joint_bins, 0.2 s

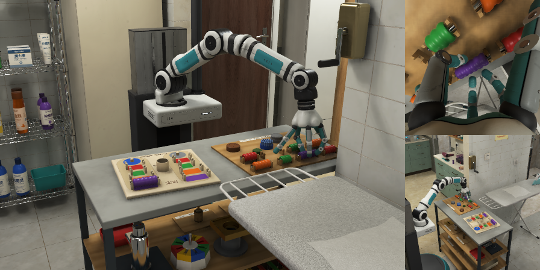R joints -21 49 59 -4 61 21, 755 245 38, 19 1 -98, 98 3 19, 41, tips 0 -29 146, 113 -37 129, 17 23 146, -17 23 147, -113 -37 129. Torso joints 529. Base. Camera 1829 -682 598, -85 40 -34, 43 90 0

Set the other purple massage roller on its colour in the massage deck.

128 129 129 128 126 128 67 128 128 128 128 128 128 128 128 128 128 128 128 128 128 128 128 128 128 128
